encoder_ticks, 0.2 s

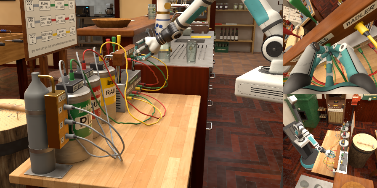R joints 2 28 105 105 22 58, 774 59 265, 76 32 -56, -51 -23 -83, 8, tips 0 -11 142, 11 -3 143, 9 8 144, -9 9 144, -11 -3 143. Torso joints 632. Base. Camera -279 1492 547, 56 -79 -27, -82 -58 0
2075,2369,3238,3242,2293,2711,8,0,-11,142,11,-3,143,9,8,144,-9,9,144,-11,-3,143,632,0,0,2048

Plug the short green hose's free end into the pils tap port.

2067,2377,3208,3141,2273,2817,5,0,3,133,-12,4,126,-8,-12,125,8,-11,125,11,3,126,632,0,0,2048
